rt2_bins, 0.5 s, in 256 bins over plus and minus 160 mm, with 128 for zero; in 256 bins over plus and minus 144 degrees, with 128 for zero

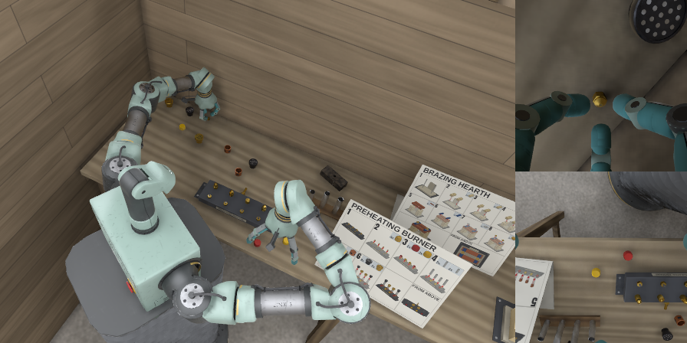R 343 -169 1159, 0 0 -100, 0 100 0, 142, tips 0 -82 147, 71 41 147, -71 41 147. L 560 578 889, 14 7 -99, -6 100 7, 23, tips 0 20 146, 17 -10 145, -16 -9 146. Base. Camera -100 -503 2232, 40 42 -81, 81 -58 10

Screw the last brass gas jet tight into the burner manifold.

0 128 128 128 128 128 128 0 128 128 128 128 128 128 128 128 128 128 129 116 128 128 128 210 128 130 129 131 126 131 124 125 130 128 128 128
